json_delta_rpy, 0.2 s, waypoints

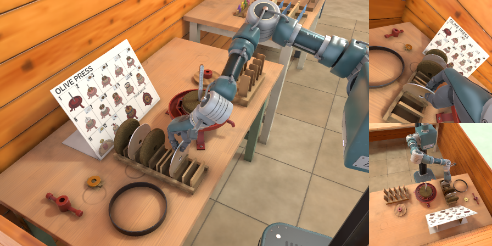R 553 71 134, 0 0 -100, 99 -16 0, 0, tips 16 39 124, 25 52 126, 7 52 125, -10 41 58, -22 41 53. Base. Camera 319 700 838, 24 -71 -67, -94 -33 1

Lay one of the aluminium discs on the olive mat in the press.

{"arm": {"position": {"x": 1.1, "y": -0.8, "z": 23.6}, "rotation": {"roll": 0.1, "pitch": 0.1, "yaw": -0.5}, "thumb": {"thumb_x": 2.5, "thumb_y": 23.0, "thumb_z": -9.8}, "index": {"index_x": -4.3, "index_y": -12.2, "index_z": -5.2}, "middle": {"middle_x": -1.8, "middle_y": -10.3, "middle_z": -5.7}, "ring": {"ring_x": -0.1, "ring_y": 0.3, "ring_z": -0.7}, "little": {"little_x": 0.0, "little_y": 1.0, "little_z": -2.0}}}
